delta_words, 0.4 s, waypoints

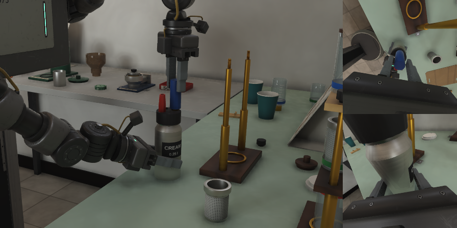R 5 408 968, 85 34 40, 42 0 -91, 65. L 16 221 973, -1 100 0, 51 0 -86, 35. Camera 454, 1 29 96, 100 -2 0

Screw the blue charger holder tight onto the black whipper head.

R right 0 tipleft 1 close 10 L right 0 ccw 54
